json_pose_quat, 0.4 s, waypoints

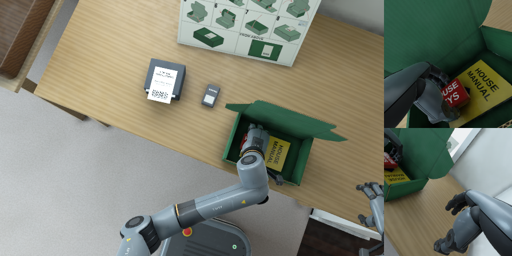R 471 -332 897, 14 4 -99, 96 25 14, 70, tips 17 4 123, 28 90 124, 6 90 125, -16 90 121. L 557 2 806, -1 0 -100, -100 4 1, 50, tips 16 -12 124, 26 -79 125, 6 -79 125, -15 -79 121. Base. Camera 381 167 1888, 15 5 -99, 30 -95 0
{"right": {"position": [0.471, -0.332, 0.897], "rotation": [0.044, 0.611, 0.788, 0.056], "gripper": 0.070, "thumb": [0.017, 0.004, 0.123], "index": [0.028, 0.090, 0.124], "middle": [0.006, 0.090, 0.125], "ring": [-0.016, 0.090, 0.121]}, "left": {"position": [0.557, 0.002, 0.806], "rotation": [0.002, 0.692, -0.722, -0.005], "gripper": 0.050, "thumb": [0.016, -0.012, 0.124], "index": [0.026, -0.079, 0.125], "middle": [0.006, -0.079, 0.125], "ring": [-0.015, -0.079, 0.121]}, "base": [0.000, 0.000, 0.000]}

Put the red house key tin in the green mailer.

{"right": {"rotation": [0.042, 0.617, 0.784, 0.055], "index": [0.027, 0.090, 0.124], "middle": [0.006, 0.091, 0.125], "ring": [-0.017, 0.091, 0.121]}, "left": {"position": [0.559, 0.002, 0.798], "rotation": [0.002, 0.691, -0.723, -0.002], "gripper": 0.035, "thumb": [0.018, -0.033, 0.121], "index": [0.027, -0.068, 0.124], "middle": [0.006, -0.071, 0.123], "ring": [-0.018, -0.078, 0.121]}}
